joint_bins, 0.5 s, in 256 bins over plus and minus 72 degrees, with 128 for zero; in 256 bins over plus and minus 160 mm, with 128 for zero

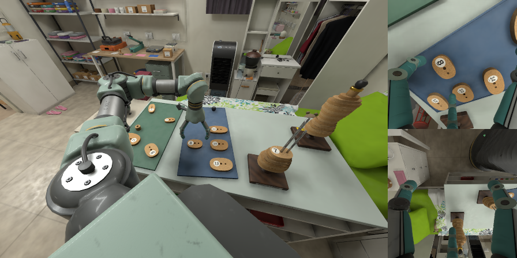R joints 143 43 -118 71 -119 148 54, 464 -367 432, 0 0 -100, 0 100 0, 142, tips 0 -82 147, 71 41 147, -71 41 147. L joints 85 68 -86 116 -126 109 53, 411 354 77, -2 -2 -100, 77 64 -2, 142, tips 0 112 126, 55 -32 147, -56 -32 147. Torso joints 304. Base. Head 43 45. Camera 84 57 541, 51 48 -71, 68 -73 0

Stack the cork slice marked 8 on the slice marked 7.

128 128 128 128 128 128 128 255 128 128 128 128 128 128 128 128 128 127 128 128 128 128 127 128 255 128 128 128 128 128 128 128 128 128 128 128 128 128 128 128
